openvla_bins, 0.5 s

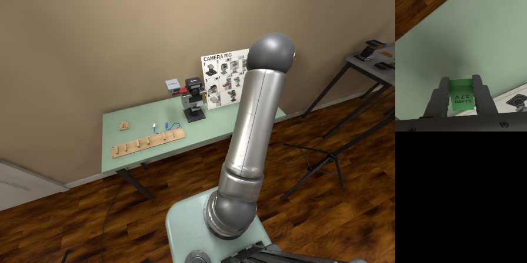R 317 -154 848, 3 47 88, -99 -12 10, 29. Base. Camera 665, 0 -59 -81

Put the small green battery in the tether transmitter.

48 130 83 127 112 107 0 128 128 128
